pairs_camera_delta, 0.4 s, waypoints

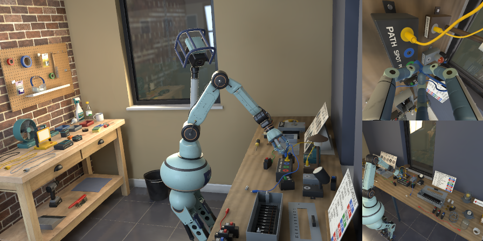R 621 183 2052, 50 82 -29, 40 -51 -76, 8, tips 0 -16 147, 9 3 143, -9 3 144. Base. Camera 908, -10 -96 -26

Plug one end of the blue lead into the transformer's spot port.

position x=+5 y=+16 z=+2 rotation rx=+0.0 ry=-0.1 rz=-0.1 grip=-8 thumb thumb_x=+0 thumb_y=+0 thumb_z=+0 index index_x=-10 index_y=-2 index_z=-5 middle middle_x=+9 middle_y=-1 middle_z=-4
